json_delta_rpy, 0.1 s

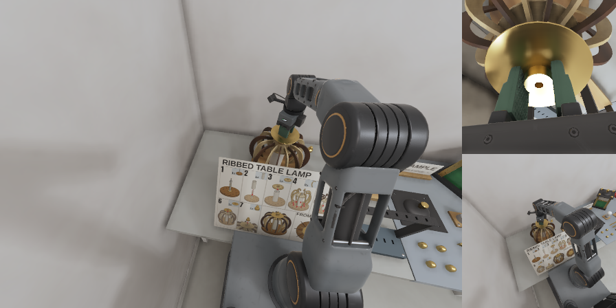R 540 50 249, 0 0 -100, 84 -54 0, 28. Base. Camera 15 179 737, 61 10 -79, 17 -99 0

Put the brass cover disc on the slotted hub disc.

{"arm": {"grip": 0.22}}
